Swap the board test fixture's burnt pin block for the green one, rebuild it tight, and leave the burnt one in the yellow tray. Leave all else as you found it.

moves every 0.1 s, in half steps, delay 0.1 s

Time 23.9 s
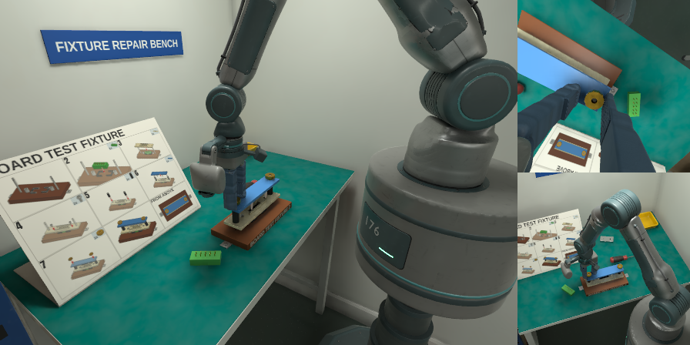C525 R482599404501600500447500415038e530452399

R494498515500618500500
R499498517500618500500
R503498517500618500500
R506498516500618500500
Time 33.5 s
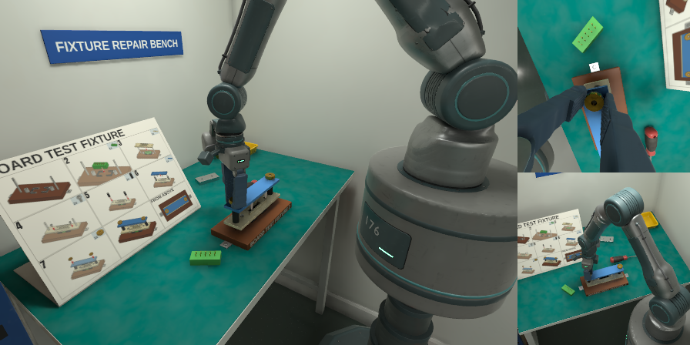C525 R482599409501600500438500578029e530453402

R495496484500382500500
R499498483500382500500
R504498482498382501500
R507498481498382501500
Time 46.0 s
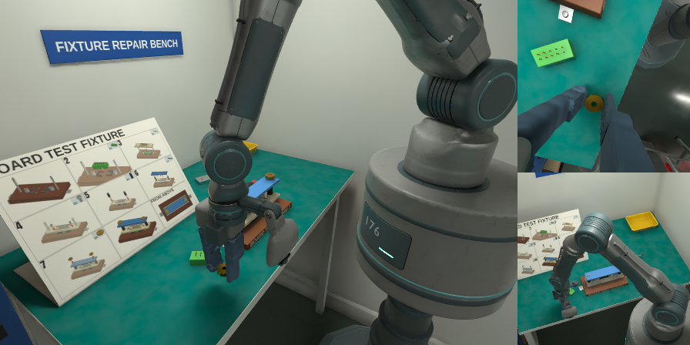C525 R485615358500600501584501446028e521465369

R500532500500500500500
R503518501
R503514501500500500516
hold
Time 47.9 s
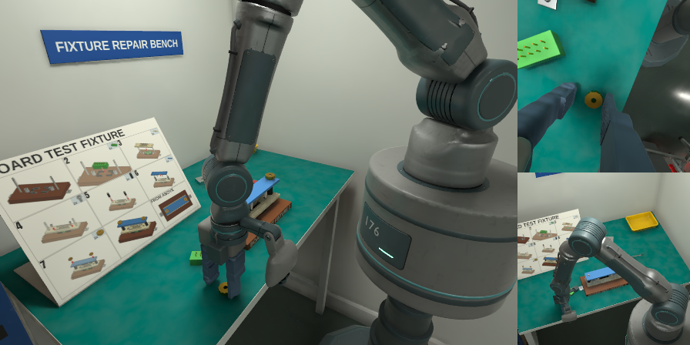C525 R486619358500600500583500445044e521466368

R505446518500522500500
R509458526502534499500
R510468535500548500500
R512468546500562500497
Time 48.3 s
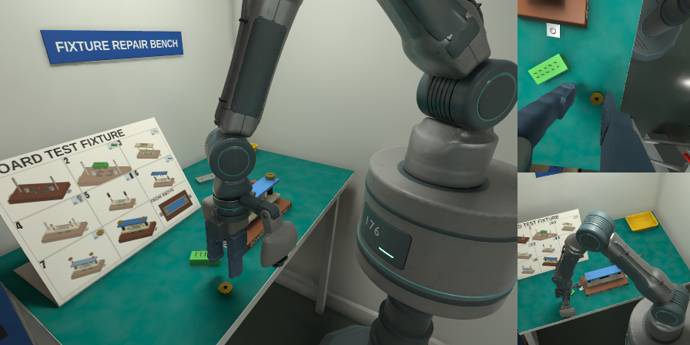C525 R487610363499600500568501427044e526458373

R517464559499576499500
R518460564498588499500
R521458569500594500500
R520458569501596498500
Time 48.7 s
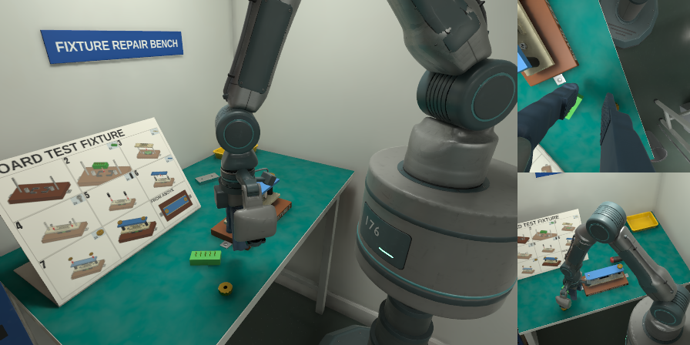C525 R490602376500600500513500401041e531451382

R519458569500596498500
R519460569502596500500
R520462569502596500500
R521464569500596500500
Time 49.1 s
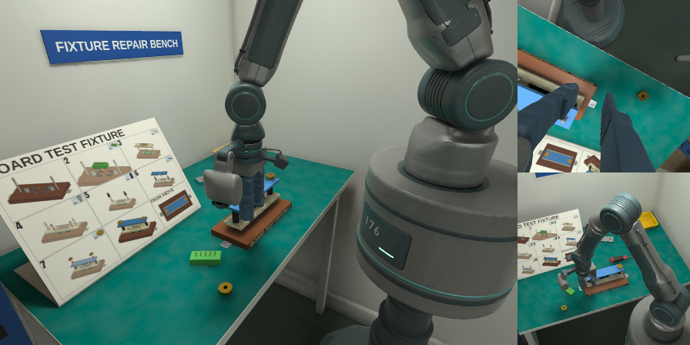C525 R494594390500600500446500416041e538445391

R520468571500596500500
R520470569501596499500
R520474567501596498500
R519478568501596498500
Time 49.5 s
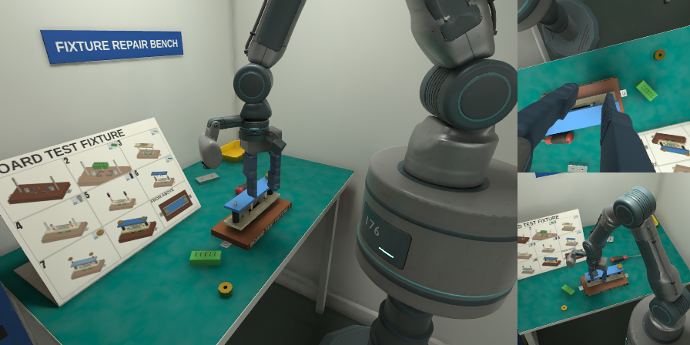C525 R498588405500600499404500471041e545441399

R521482569502594501500
R520486569502594500500
R520488569502596500500
R520490569502596498500
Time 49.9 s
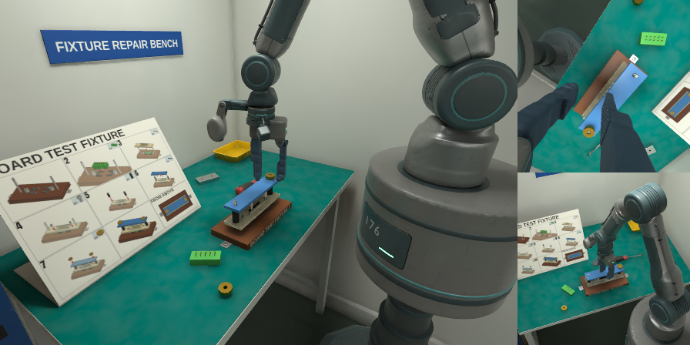C525 R501585420500600499408500539041e549439406

R520492568501596497500
R521492568502596499500
R521492569501596501500
R520492567502594501500
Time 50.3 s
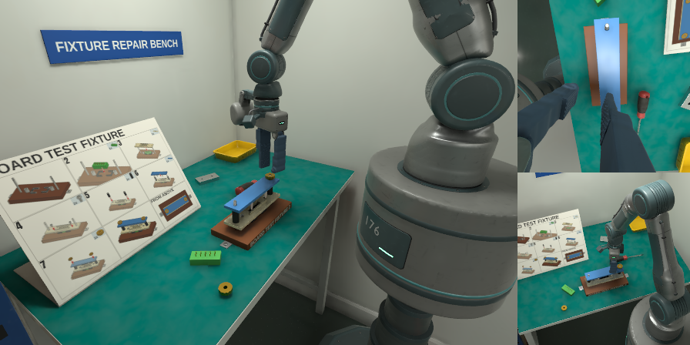C525 R505584434500600499455501589041e552439413

R518494563501586498500
R515494555501574498500
R513494540502556498500
R510494526502538500500
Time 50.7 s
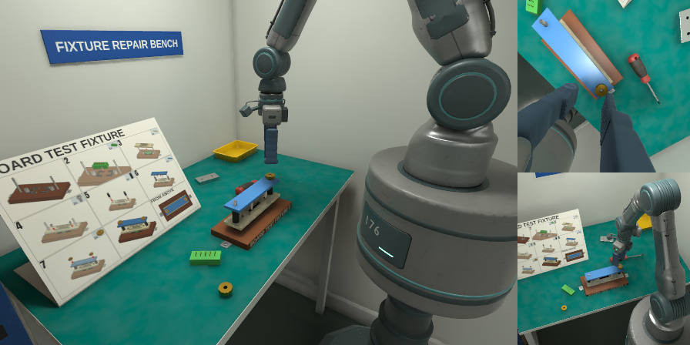C525 R508583446500600499508501600041e554440419

R507496511502518500500
hold
R502498498
R502498498500500500500
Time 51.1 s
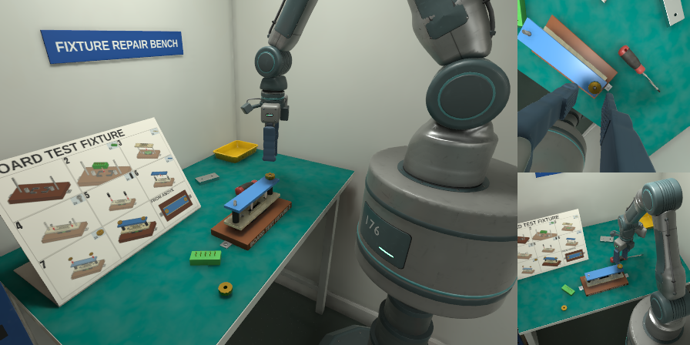C525 R509583447500600500516500599041e554440419

hold
hold
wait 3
R504498497
hold
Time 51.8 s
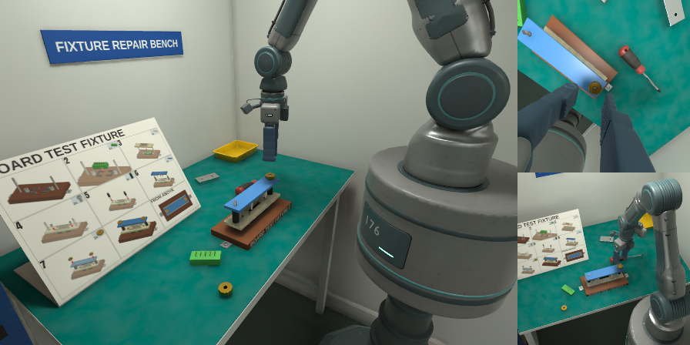C525 R509583447500600499516501599041e554440419

hold
R502496498
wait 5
R504520499
R504542499
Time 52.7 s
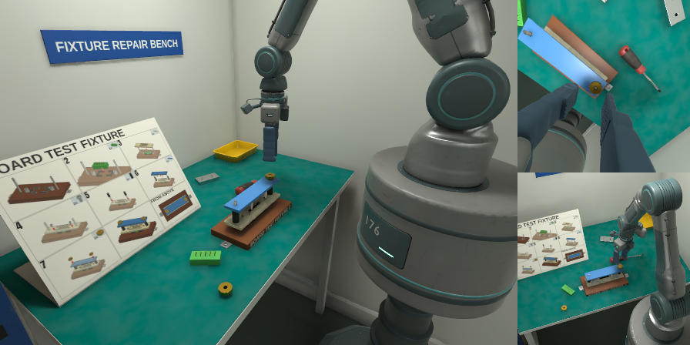C525 R509583447500600500516500599041e553440420

R504558497
R502556498
R503546495502500502500
R503532495
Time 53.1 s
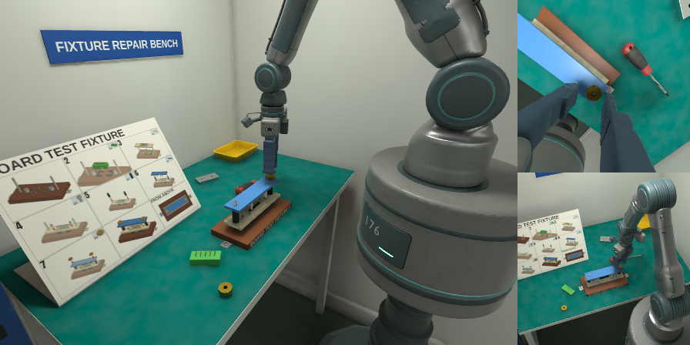C525 R509595447500600499516501599041e545447424

R504516497
hold
hold
hold
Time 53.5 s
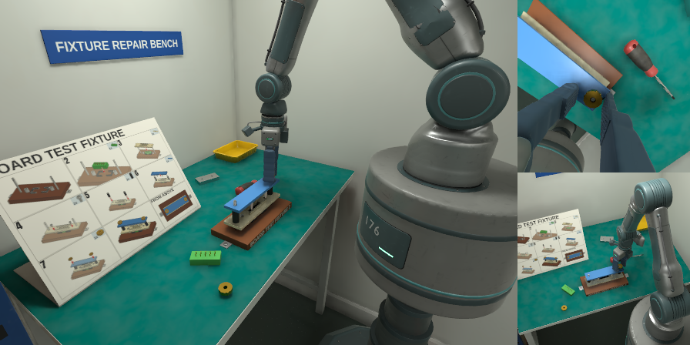C525 R509599447500600500516500599041e544448425

hold
R502500498
R502502498
R502504498
R502504500
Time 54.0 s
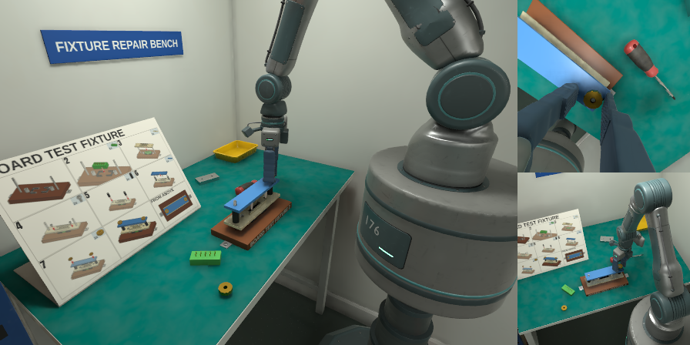C525 R509599446500600500516500599041e543448425

R502502500
R502498500
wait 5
R502498498
R501496496500498500481
hold
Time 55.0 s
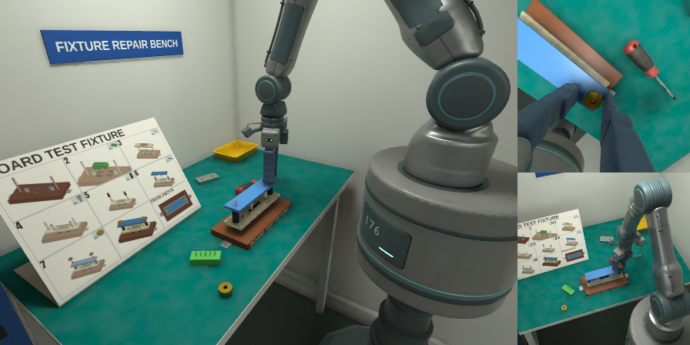C525 R509599446500600500516500599041e543448425

R504498497500500500500
R504498499
R502498500500496500500
R498498500500476500493
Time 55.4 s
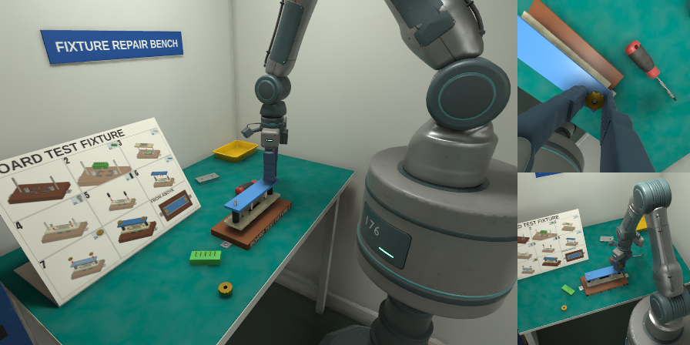C525 R509599446500600500515500599029e543448425

R492498499500450500504
R488498497500418500500
R486498494500396500500
R486498489500384502500
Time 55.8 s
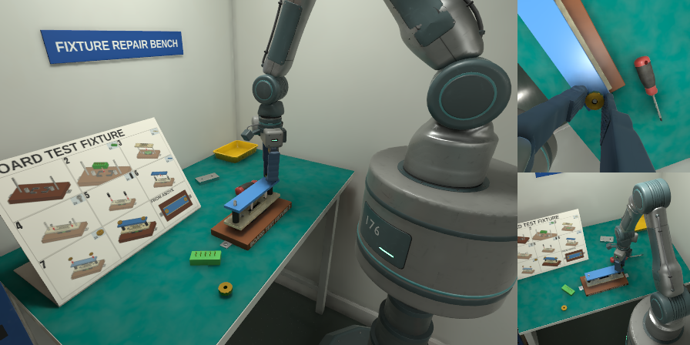C525 R507599446501600500463500593028e542449424

R489498485499380502500
R492498483499380502500
R498498480499382501500
R501498478500382500500
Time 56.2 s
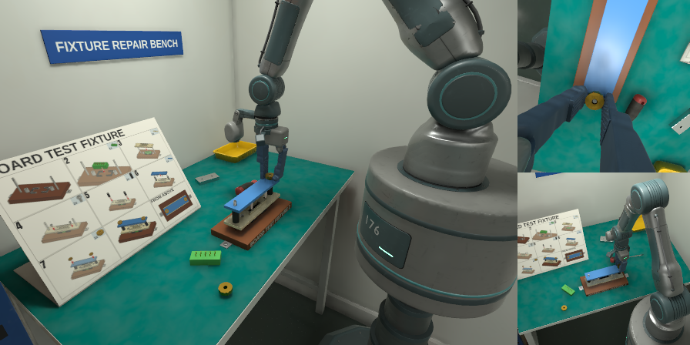C525 R505599444500600501405500532028e541449423

R505498479500380500500
R511498478500380500500
R516498481498382498500
R518498485499382497500
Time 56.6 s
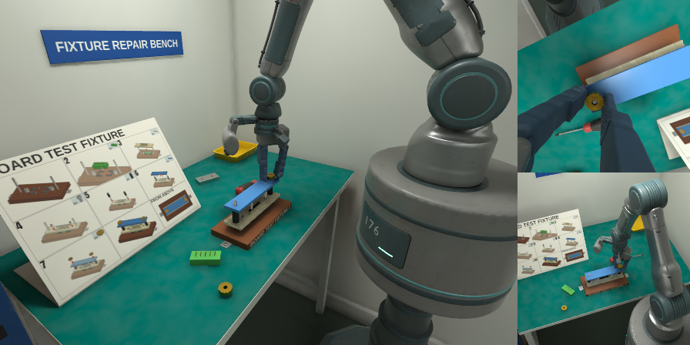C525 R505599440499600501414500449028e541448421

R520498489499382497500
R524498492500380497500
R524498495500380497500
R524498501501382497500
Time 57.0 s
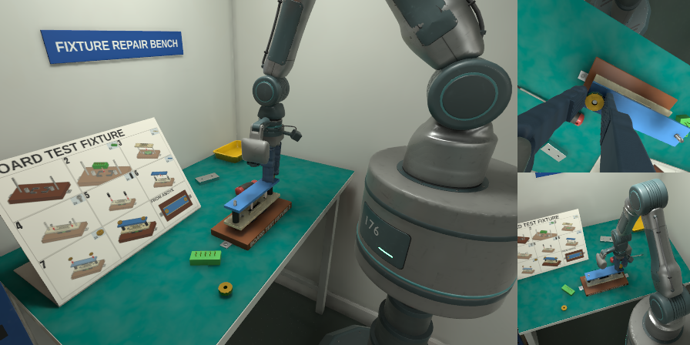C525 R507599439499600500483500401028e542447421

R523498504502382498500
R522498509502382498500
R520498511502382499500
R517498515503382499500
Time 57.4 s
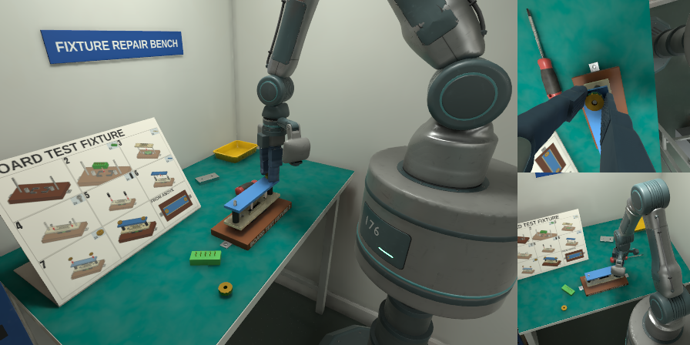C525 R510599440499600499563500422028e544447422

R515498517503382500500
R509498518504382499500
R507498519504382500500
R502498518502382501500
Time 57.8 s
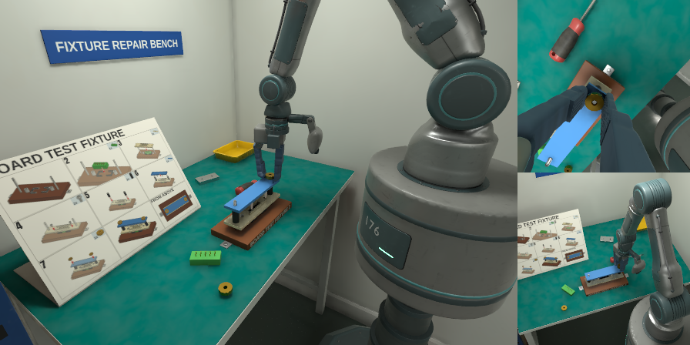C525 R511599442500600499600500497028e544447424

R500498514502386500500
R500498510504406501500
R501498507504430501510
R505498503502462501500
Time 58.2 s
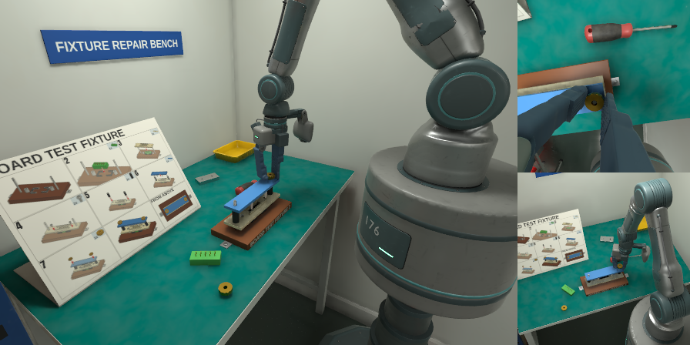C525 R511599445500600499579500561030e544448425

hold
hold
R503496497500504500500
R507496495500522500500
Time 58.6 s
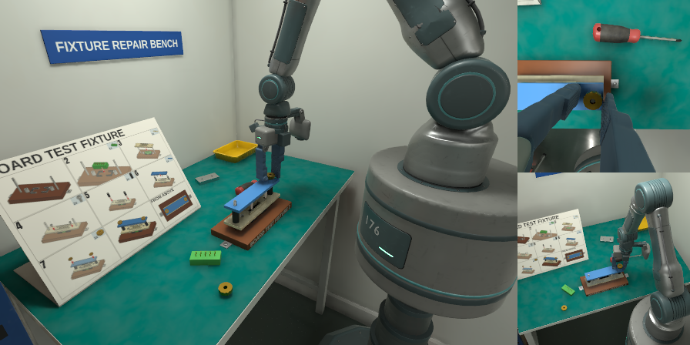C525 R511599445500600500576500565038e544447425

R511498491500548500500
R511498486500582500500
R507498481500606500500
R501498481500616500500
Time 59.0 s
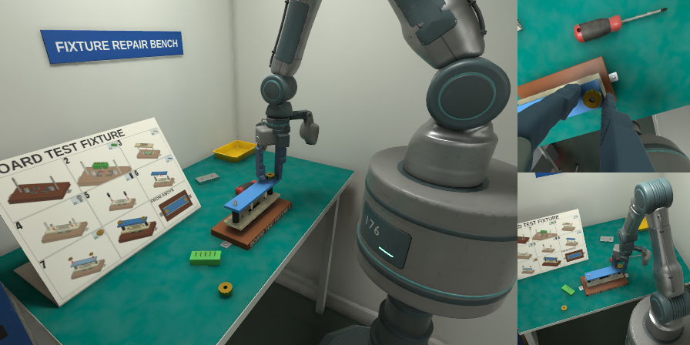C525 R513599442500600500599500517038e545447423

R497498481500618500500
R493498484498618500500
R490498486498618501500
R487498489498620501500
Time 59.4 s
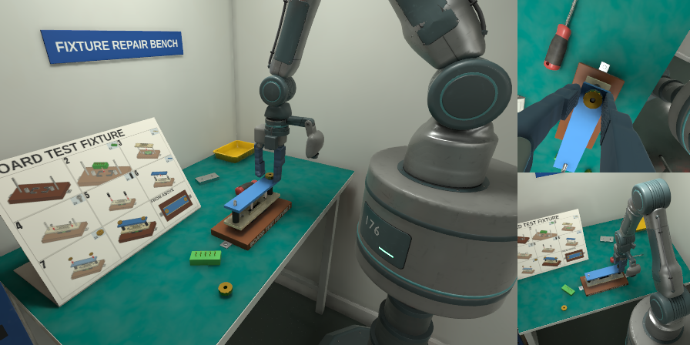C525 R511599439500600500578500437038e543447421

R485496491498620501500
R485496496499618502500
R485498499500618500500
R485498503498618500500
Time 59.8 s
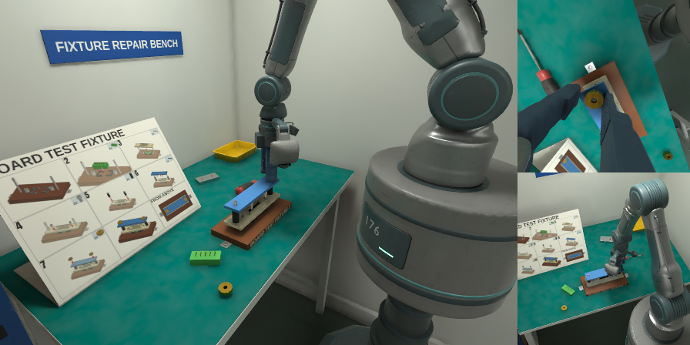C525 R507599438500600500502500400038e542448420

R486498506498618500500
R490498510498618502500
R492498512501618502500
R495498514500618500500
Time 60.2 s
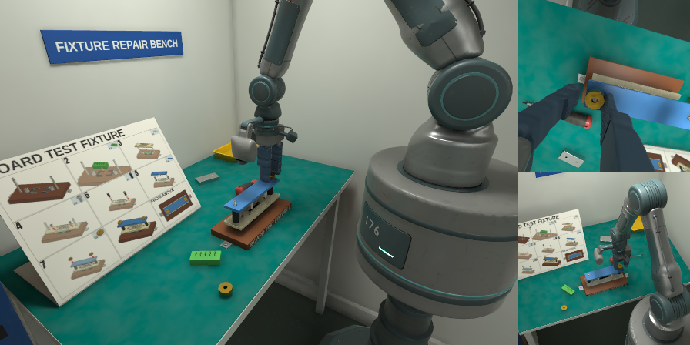C525 R505599440500600500426500433038e541449422

R497498516500618500500
R502498517500618500500
R505496516499618502500
R509496515500618502500
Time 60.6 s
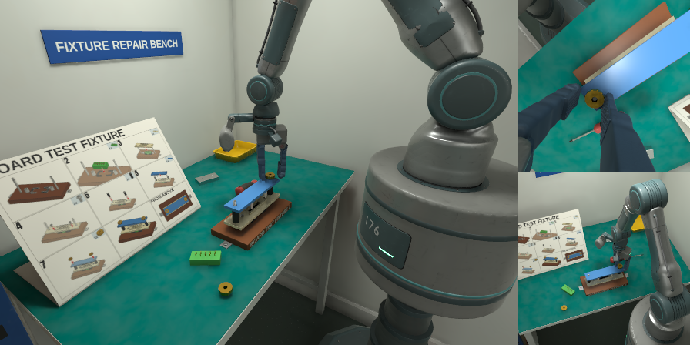C525 R504599444500600499401500512038e541449424

R512498513500618500500
R515498512500618500500
R517498508500618500500
R518498504500618500500
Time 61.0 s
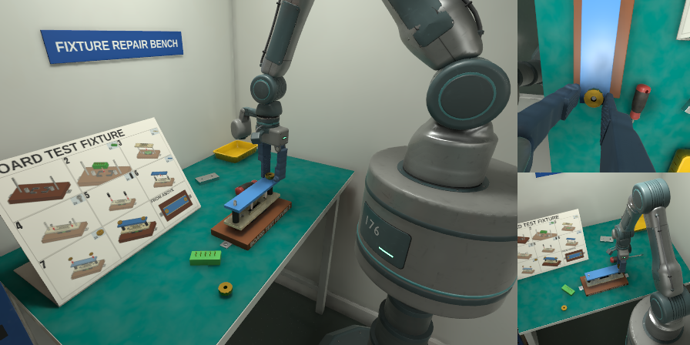C525 R507599447500600499445500583038e542449425

R516498501500614500500
R512498496501594498500
R507498493500568498500
R504498494500536500500
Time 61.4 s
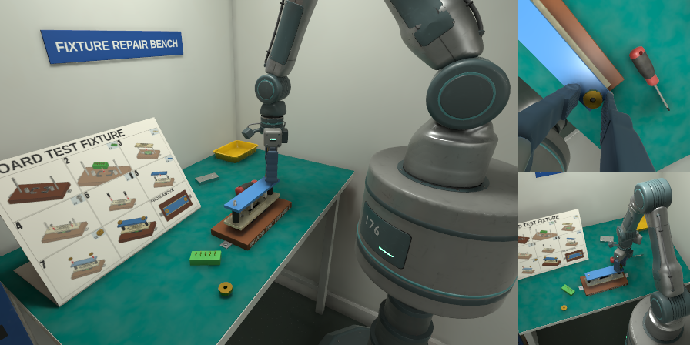C525 R509599446500600500510500600038e543449425

R502498498500514500500
R502498500500502500500
hold
R502498500500498500487
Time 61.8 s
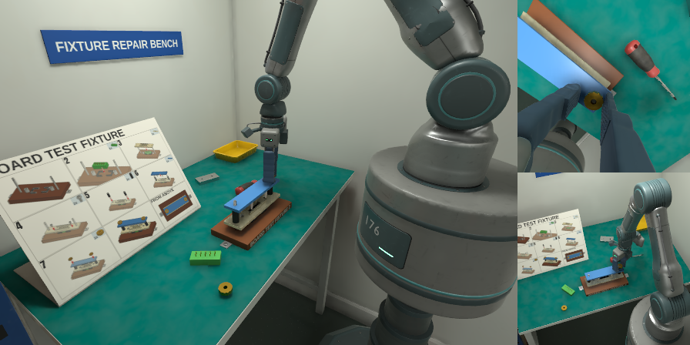C525 R509599446500600500516500599038e543449425

hold
hold
hold
hold
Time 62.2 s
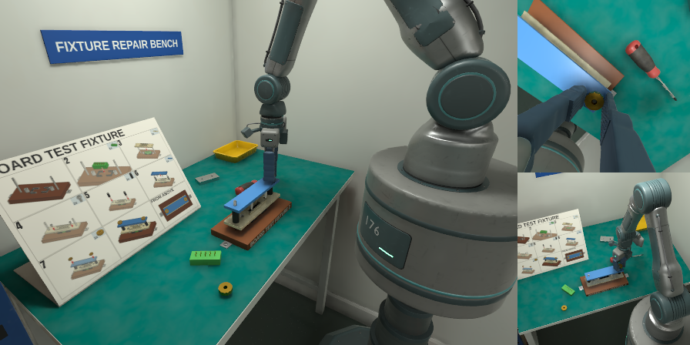C525 R509599446501600500515500599029e543449425

hold
R502498500500496502500
R496498501500476502500
R492498499500450500500
R488498497500418500500
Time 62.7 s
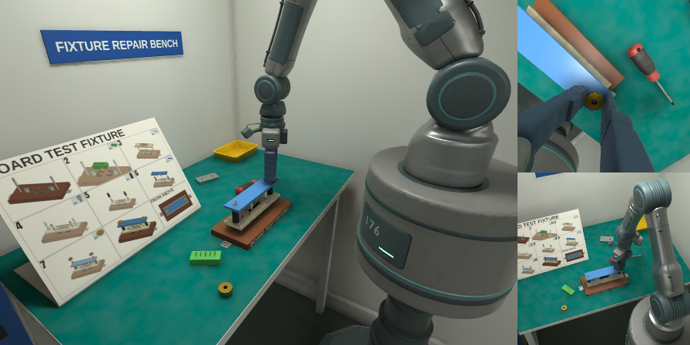C525 R508599446501600500498500600029e543449425

R486498494500396502500
R486496489502384502500
R489496485501380503500
R492498483499380502500
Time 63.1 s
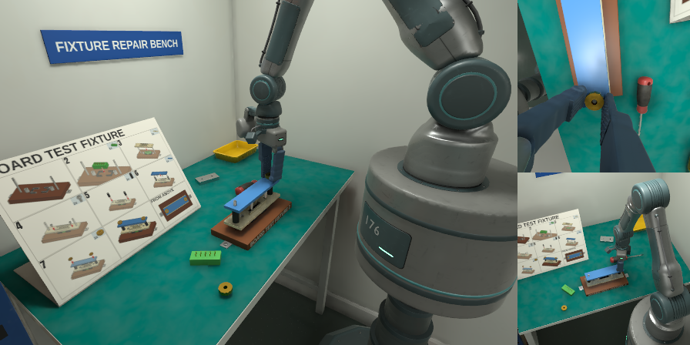C525 R505599445500600501427500569029e541449424

R498498480500382500500
R502498480500382500500
R506498481500380500500
R512498482498380498500
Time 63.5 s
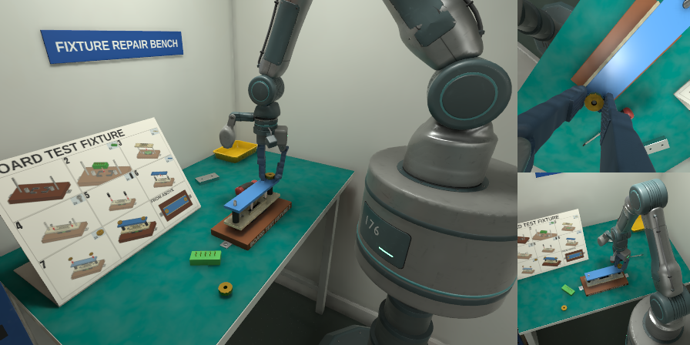C525 R504599442500600501400500490029e541449422

R516498483498380498500
R517498486499380497500
R520498489501380498500
R522498493501380499500
